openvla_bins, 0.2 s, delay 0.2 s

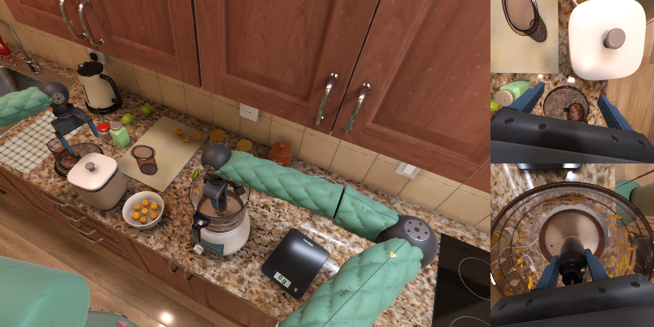R -85 116 999, -3 61 79, -44 70 -56, 46. L -622 -84 1158, 9 71 70, -62 59 -52, 100. Camera 1092, 3 -62 -79

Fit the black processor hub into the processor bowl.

127 129 129 128 128 128 84 88 125 144 134 122 130 233
